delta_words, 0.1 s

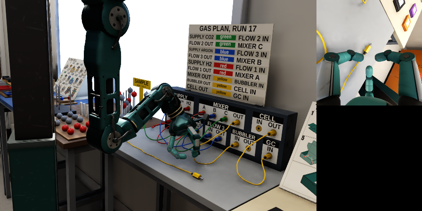R 127 395 968, 28 77 -58, -61 -32 -72, 30, tips 0 -23 137, 20 12 137, -20 12 136. Base. Camera 456, 1 22 98, 100 -3 0

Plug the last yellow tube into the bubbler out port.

R right 2 down 3 near 3 tipaway 0 close 1t500500499i500501500m500500500 B500500500
